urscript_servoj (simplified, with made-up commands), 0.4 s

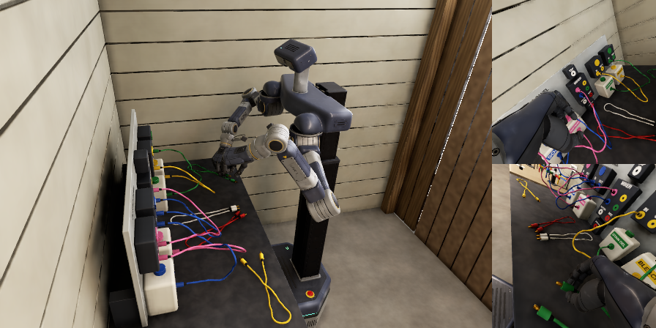R joints 82 76 -120 124 69 -34 2, 334 -152 69, -8 14 -99, 71 71 4, 8, tips 15 35 124, 24 59 126, 7 58 125, -10 41 57, -21 41 52. L joints 79 76 -36 100 101 -98 -4, 406 341 387, 12 -25 -96, -88 43 -22, 12, tips 15 -28 124, 16 -66 125, 6 -44 75, -10 -40 66, -21 -39 59. Torso joints 600. Base. Camera 621 1329 1014, -22 -83 -51, -97 25 2
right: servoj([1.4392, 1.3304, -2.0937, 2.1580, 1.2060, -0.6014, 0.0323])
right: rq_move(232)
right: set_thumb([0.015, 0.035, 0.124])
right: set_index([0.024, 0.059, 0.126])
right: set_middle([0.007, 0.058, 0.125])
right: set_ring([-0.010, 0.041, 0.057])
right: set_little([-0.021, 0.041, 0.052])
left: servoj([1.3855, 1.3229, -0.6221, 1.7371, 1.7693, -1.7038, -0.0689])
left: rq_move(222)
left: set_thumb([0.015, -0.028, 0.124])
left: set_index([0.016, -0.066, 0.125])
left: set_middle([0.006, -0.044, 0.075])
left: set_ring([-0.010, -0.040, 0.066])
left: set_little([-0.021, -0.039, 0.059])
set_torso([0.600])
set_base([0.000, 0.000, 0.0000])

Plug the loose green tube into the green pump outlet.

right: servoj([1.4392, 1.3361, -2.0833, 2.1580, 1.2144, -0.6052, 0.0376])
right: rq_move(255)
right: set_thumb([0.018, 0.056, 0.116])
right: set_index([0.022, 0.048, 0.122])
right: set_middle([0.006, 0.048, 0.121])
right: set_ring([-0.010, 0.043, 0.056])
right: set_little([-0.021, 0.041, 0.051])
left: set_index([0.015, -0.066, 0.125])
set_base([0.000, 0.000, 0.0003])
